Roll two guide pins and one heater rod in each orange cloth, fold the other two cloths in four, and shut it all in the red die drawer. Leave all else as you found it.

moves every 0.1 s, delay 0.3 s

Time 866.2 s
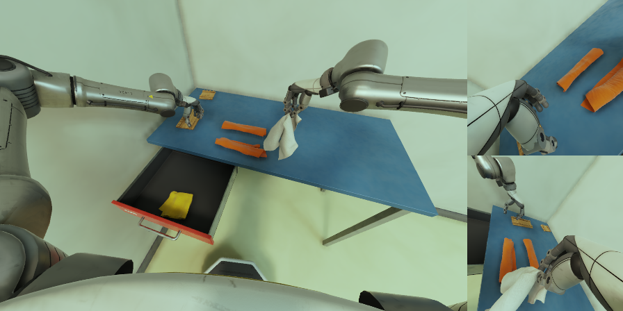C550 R553583368495600507447491584000t518545633i526560635m507561635r489555632e638532287 L453619404500600498454498411060t512487634i525411636m506411635r488411631e386536320 E506550

Rt501513495
Rt501513495
Rt501513495
Rt501513495
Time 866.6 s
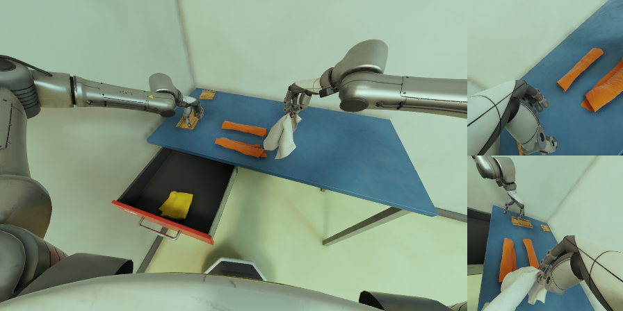C550 R553583368495600507447491584000t518545633i526560635m507561635r489555632e638532287 L453619404500600498454498411060t512487634i525411636m506411635r488411631e386536320 E506550

Rt501513495
Rt501513495
Rt501513495
Rt501513495
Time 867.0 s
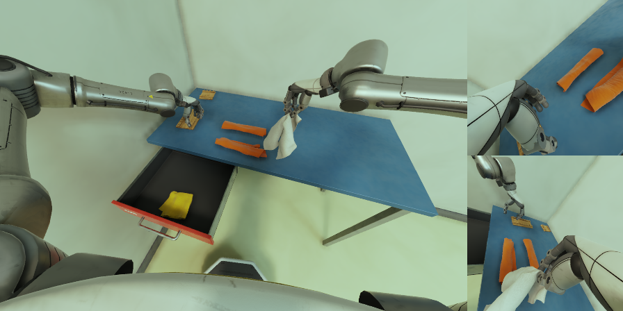C550 R553583368495600507447491584000t518545633i526560635m507561635r489555632e638532287 L453619404500600498454498411060t512487634i525411636m506411635r488411631e386536320 E506550

Rt501513495 B502494496
Rt501513495 B506482489
Rt501513495 B510468482
Rt501513495 B513456475
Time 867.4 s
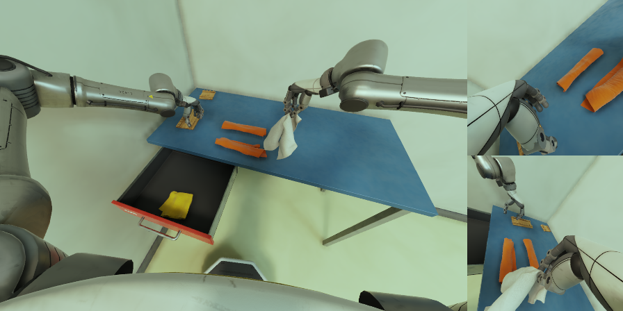C550 R553583368495600507447491584000t518545633i526560635m507561635r489555632e638532287 L453619404500600498454498411060t512487634i525411636m506411635r488411631e386536320 E506550

Rt501513495 B516448470
Rt501513495 B517443467
Rt501513495 B517442466
Rt501513495 B516445468
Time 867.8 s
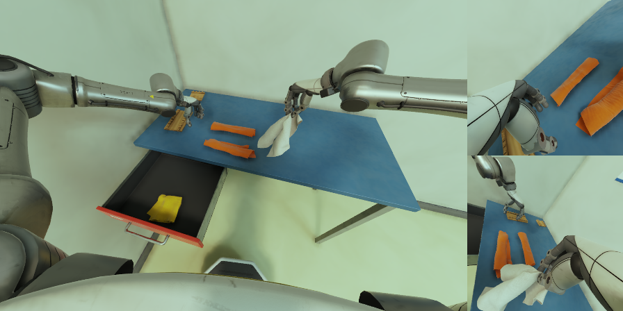C550 R554583368495600507447492584000t518545633i526560635m507561635r489555632e644532285 L454620404500600498454498411060t512487634i525411636m506411635r488411631e392536323 E506550

Rt501513495 B515452471
Rt501513495 B512462477
Rt501513495 B508474484
Rt501513495 B504487492
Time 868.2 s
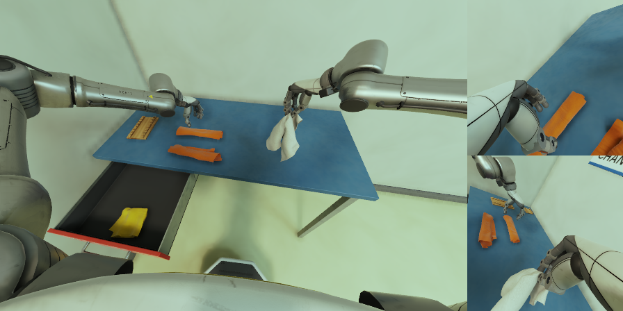C551 R552584368495600507447491584000t518545633i526560635m507561635r489555632e637532286 L452619404499600498454498411060t512487634i525411636m506411635r488411631e385536320 E506550

Rt501513495 B504496498
Rt501513495 B510500500
R498499500500500499500t501513495 B519499501
Rt501513495 B528498501
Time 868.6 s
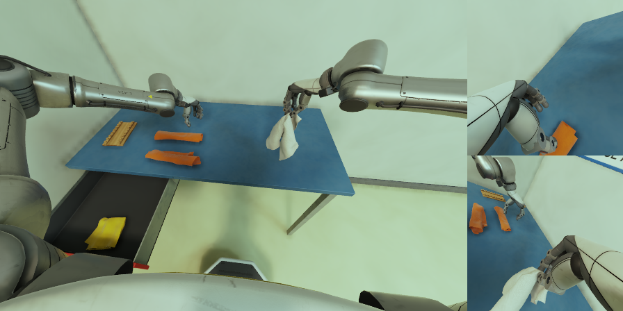C551 R552584368494600507447491584000t518545633i526560635m507561635r489555632e636532286 L452619404499600498454498411060t512487634i525411636m506411635r488411631e383536319 E506550

Rt501513495 B535497500
Rt501513495 B541496500
Rt501513495 B546495501
Rt501513495 B548496501
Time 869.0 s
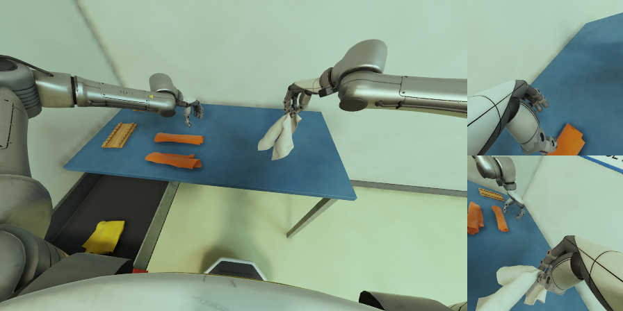C550 R553583369496600507447491584000t518545633i526560635m507561635r489555632e639532289 L453619405500600498454499411060t512487634i525411636m506411635r488411631e387536322 E506550

Rt501513495 B548496501
Rt501513495 B547496500
Rt501513495 B546496500
Rt501513495 L501498498 B542496500
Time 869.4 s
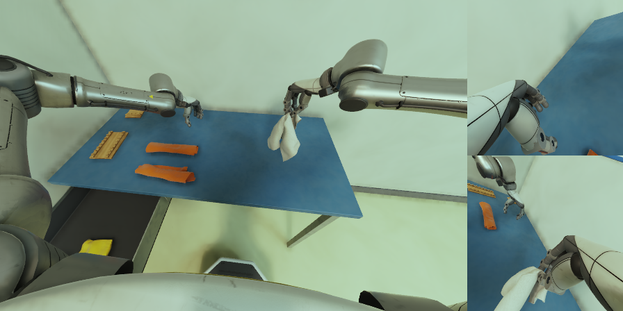C550 R553583368495600507447491584000t518545633i526560635m507561635r489555632e638532287 L453619404500600498454498411060t512487634i525411636m506411635r488411631e386536320 E506550

Rt501513495 B535497501
Rt501513495 B528498501
Rt501513495 B520498500
Rt501513495 B511499500
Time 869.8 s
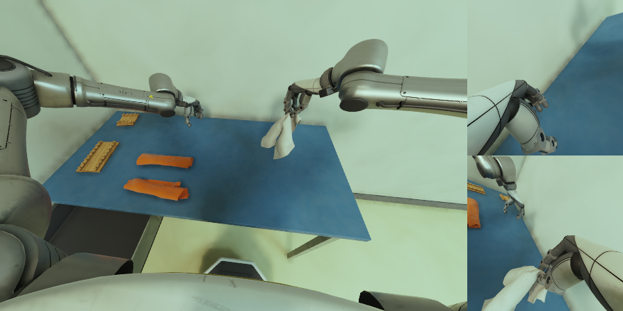C551 R553584368495600507447492584000t518545633i526560635m507561635r489555632e638532287 L453620404500600498454498411060t512487634i525411636m506411635r488411631e386536321 E506550

Rt501513495
Rt501513495
Rt501513495
Rt501513495
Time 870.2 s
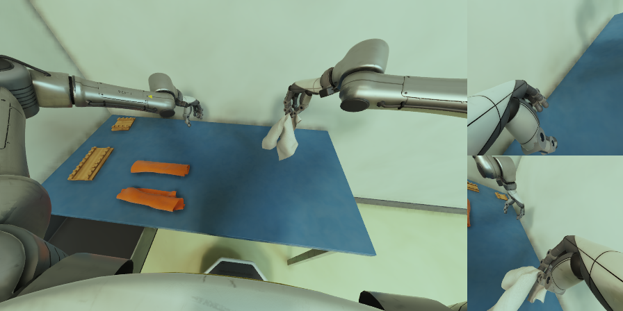C551 R553583367495600507447492584000t518545633i526560635m507561635r489555632e638532285 L453619403500600498454498411060t512487634i525411636m506411635r488411631e385536319 E506550

Rt501513495
Rt501513495
Rt501513495
Rt501513495
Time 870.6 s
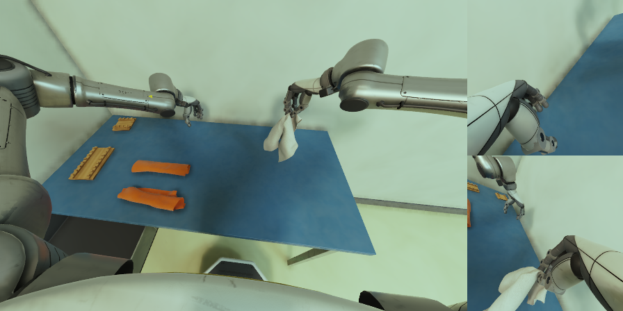C550 R553583368495600507447491584000t518545633i526560635m507561635r489555632e638532287 L453619404500600498454498411060t512487634i525411636m506411635r488411631e386536321 E506550

Rt501513495
Rt501513495
Rt501513495
Rt501513495
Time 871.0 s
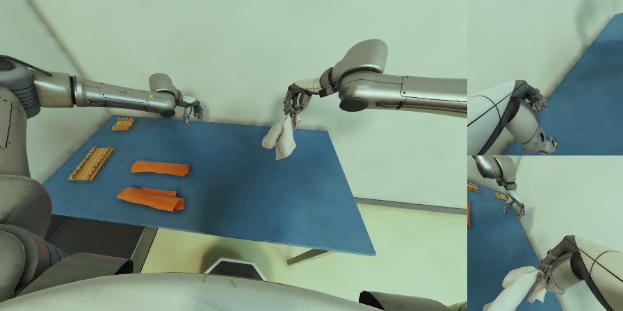C550 R553583368495600507447492584000t518545633i526560635m507561635r489555632e638532287 L453619404500600498454498411060t512487634i525411636m506411635r488411631e386536320 E506550

Rt501513495
Rt501513495
Rt501513495
Rt501513495
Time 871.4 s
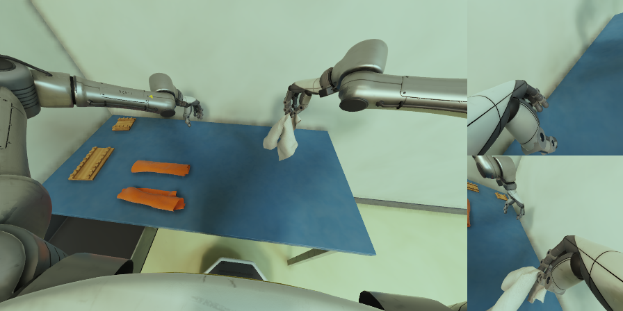C550 R553583368495600507447492584000t518545633i526560635m507561635r489555632e638532287 L453619404500600498454498411060t512487634i525411636m506411635r488411631e386536320 E506550

Rt501513495
Rt501513495
Rt501513495
Rt501513495
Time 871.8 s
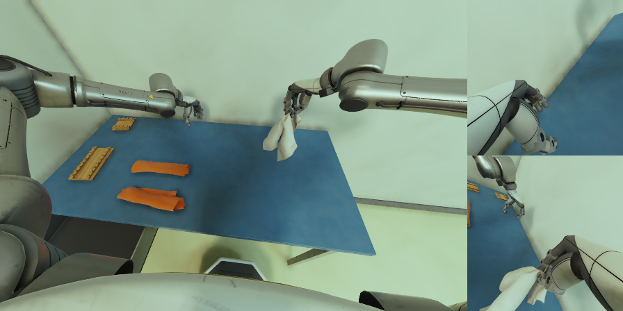C550 R553583368495600507447492584000t518545633i526560635m507561635r489555632e638532287 L453619404500600498454498411060t512487634i525411636m506411635r488411631e386536320 E506550

Rt501513495
Rt501513495
Rt501513495
Rt501513495
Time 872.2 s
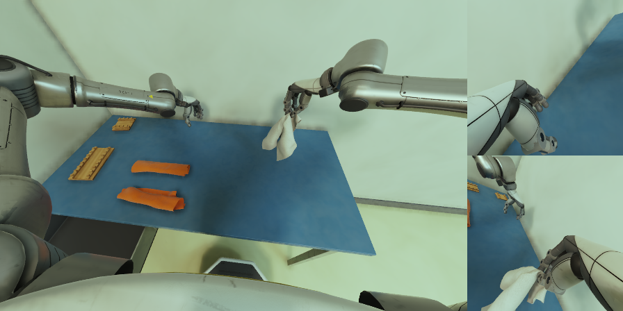C550 R553583368495600507447492584000t518545633i526560635m507561635r489555632e638532287 L453619404500600498454498411060t512487634i525411636m506411635r488411631e386536320 E506550

R493500492500496500500t501513495
R483500483499489499500t501513495
R478501477499484499500t501513495
R477501476499483499500t501513495
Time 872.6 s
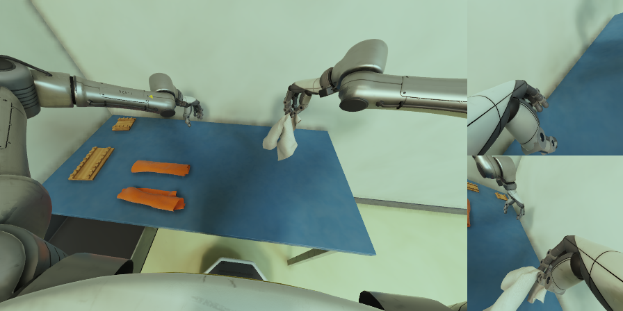C550 R553583368495600507447492584000t518545633i526560635m507561635r489555632e638532287 L453619404500600498454498411060t512487634i525411636m506411635r488411631e386536320 E506550

R478502477499483499500t501513495
R479504477499483499500t501513495
R481505478499483499500t501513495
R483505479498483499500t501513495
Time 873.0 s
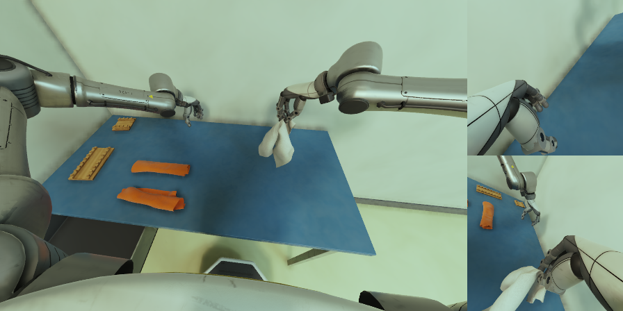C550 R545584360496600505431493572000t518545633i526560635m507561635r489555632e637531288 L453619404500600498454498411060t512487634i525411636m506411635r488411631e386536320 E506550

R484504480498483499500t501513495
R485505480499483499500t501513495
R486507480499483499500t501513495e493500509
R487508481499482499500t501513495e491501511
